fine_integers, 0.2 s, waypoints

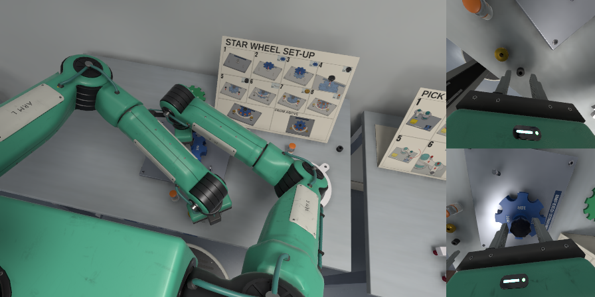R 513 1 73, 1 -1 -100, 95 30 1, 57. L 303 -127 41, 1 0 -100, 58 -81 0, 42. Base. Camera 116 -201 825, 46 10 -88, 22 -98 1
51309,93,7321,18519,25213,-31,5655,30287,-12676,4121,-29909,-9553,-152,4153,0,0,0

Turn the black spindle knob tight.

51310,65,7281,14352,27808,3,5655,30288,-12661,4131,-29907,-9554,-153,4153,13,2,3
